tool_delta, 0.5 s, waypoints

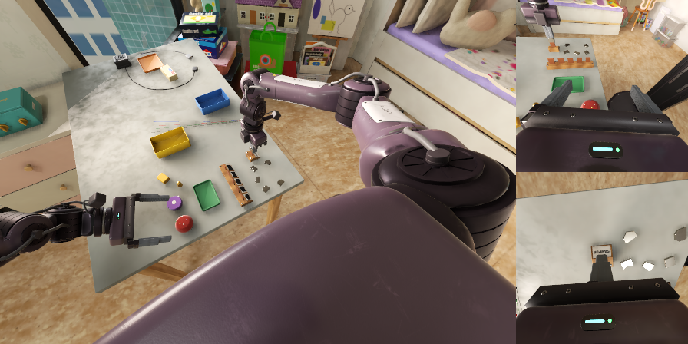R -15 657 502, 0 100 -1, 50 -1 -87, 0. L -251 554 190, 86 46 22, 27 -4 -96, 110. Camera 700, 0 86 52, 100 0 0

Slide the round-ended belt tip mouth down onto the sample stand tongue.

R499500506500500500500 L501500500
